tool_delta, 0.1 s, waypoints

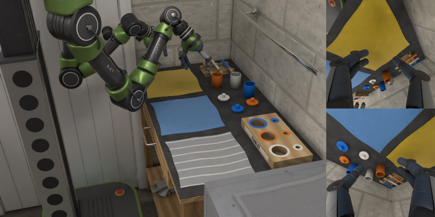R 108 687 1424, 19 97 18, -84 7 54, 75, tips 0 -47 146, 12 45 146, -12 45 146. L -44 729 1614, 33 94 8, 56 -26 79, 54, tips 0 36 146, 12 -35 146, -12 -35 146. Base. Camera 1649, -2 53 85, 100 5 0

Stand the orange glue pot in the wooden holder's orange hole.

R460494526499500501501t500500500i500501500m500501500 L500500501501500499500t500500499i500500500m500500500 B500500500
